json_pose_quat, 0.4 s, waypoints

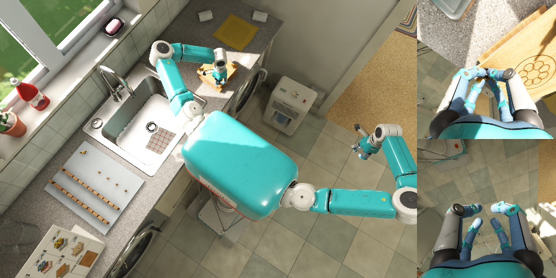R 418 -384 230, 0 0 -100, 50 -86 0, 26, tips 0 -20 123, 20 0 123, 0 20 123, -20 0 123. L 392 387 89, 1 0 -100, -8 100 0, 8, tips 0 10 123, 11 0 122, 0 -11 122, -11 0 124. Base. Camera -294 -123 1438, 26 24 -93, 62 -78 -3
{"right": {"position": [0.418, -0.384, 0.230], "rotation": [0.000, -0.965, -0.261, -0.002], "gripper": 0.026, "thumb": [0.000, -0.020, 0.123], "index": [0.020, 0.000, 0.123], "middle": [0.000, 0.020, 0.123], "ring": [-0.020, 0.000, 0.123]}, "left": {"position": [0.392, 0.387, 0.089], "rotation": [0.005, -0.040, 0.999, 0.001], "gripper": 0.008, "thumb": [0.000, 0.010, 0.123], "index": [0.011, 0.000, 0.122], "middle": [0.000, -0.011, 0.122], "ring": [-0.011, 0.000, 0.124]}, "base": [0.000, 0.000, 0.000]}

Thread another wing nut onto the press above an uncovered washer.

{"right": {"rotation": [0.001, -0.965, -0.262, -0.005], "gripper": 0.027}, "left": {"position": [0.391, 0.387, 0.087], "rotation": [0.004, 0.341, 0.940, 0.004], "gripper": 0.000, "thumb": [-0.001, -0.002, 0.116], "index": [-0.007, -0.004, 0.112], "middle": [-0.002, 0.012, 0.106], "ring": [0.014, -0.005, 0.108]}, "base": [0.000, 0.000, -0.001]}
